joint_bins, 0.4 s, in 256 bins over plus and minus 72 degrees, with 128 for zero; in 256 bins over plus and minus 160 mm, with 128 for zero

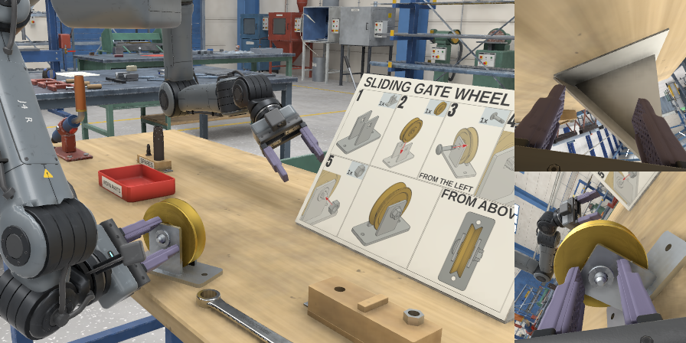R joints -13 71 -41 62 -50 96 -148, 214 -472 58, 38 93 0, 60 -25 -76, 36. L joints -5 9 -48 114 0 -50 -30, 387 -111 87, 56 -58 -59, 83 34 45, 70. Torso joints 513. Base. Camera 458 -1193 355, -14 96 -25, 99 15 1

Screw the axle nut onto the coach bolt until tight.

138 134 116 122 143 128 141 97 128 128 128 128 128 128 128 190 128 128 128 128
